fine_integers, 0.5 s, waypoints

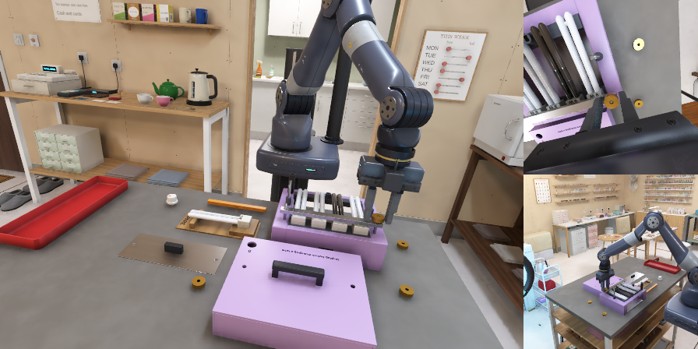R 522 236 986, 0 0 -100, 0 100 0, 32. Base. Camera 1094 84 1290, -91 -16 -39, -20 98 6
52184,23577,98582,45,31413,-77,3185,0,0,0

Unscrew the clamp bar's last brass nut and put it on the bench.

52189,23545,98519,5111,31019,-96,3212,-14,-25,1
